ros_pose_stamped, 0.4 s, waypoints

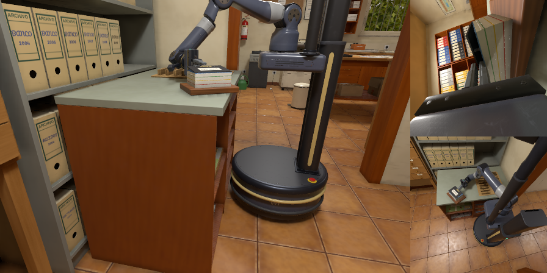R 369 450 873, -76 64 -5, 3 -3 -100, 7. Base. Camera 75 1410 968, 26 -89 -38, -96 -29 1
pose: {position: {x: 0.3687, y: 0.4498, z: 0.8729}, orientation: {x: -0.657, y: -0.304, z: 0.293, w: 0.625}}
gripper: {position: 0.0070}
base: {forward: 0.0000, left: 0.0000, turn_left: 0.000}

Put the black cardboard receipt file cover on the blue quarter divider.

pose: {position: {x: 0.3852, y: 0.4096, z: 0.8706}, orientation: {x: -0.701, y: -0.302, z: 0.273, w: 0.586}}
gripper: {position: 0.0459}
